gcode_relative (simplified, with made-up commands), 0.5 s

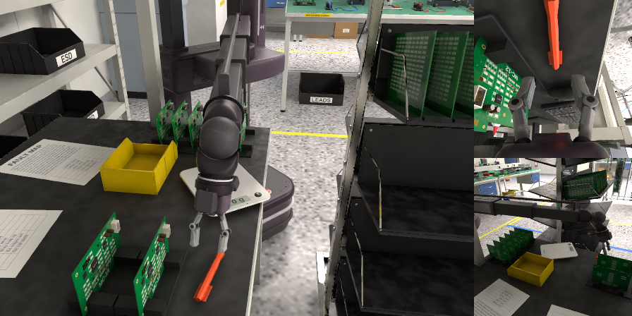R 848 -683 79, 21 -31 -93, 83 56 0, 42. Camera 1288 -951 548, -69 53 -49, 61 79 0

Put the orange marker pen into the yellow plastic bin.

G91 G1 X0.1 Y0.0 Z-23.1
